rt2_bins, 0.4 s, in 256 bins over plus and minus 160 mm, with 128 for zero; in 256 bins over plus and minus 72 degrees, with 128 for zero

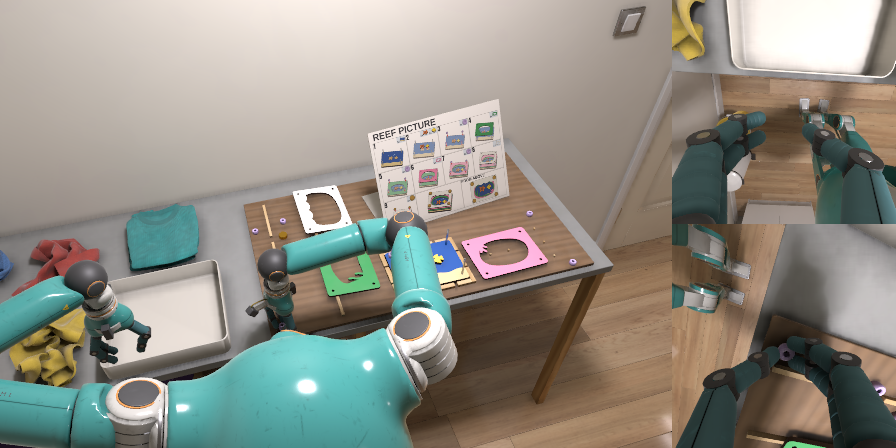R 384 -27 32, 3 2 -100, 92 38 3, 7, tips 0 -13 145, 12 11 146, -12 12 147. L 306 308 185, 0 0 -100, 0 -100 0, 38, tips 0 28 145, 12 -27 147, -12 -27 147. Base. Camera -429 10 1174, 69 -16 -71, -26 -96 -4

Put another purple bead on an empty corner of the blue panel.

0 130 88 159 128 128 128 255 128 128 128 128 127 128 128 127 128 128 128 128 128 128 128 177 128 128 128 128 128 128 128 128 128 128 128 128
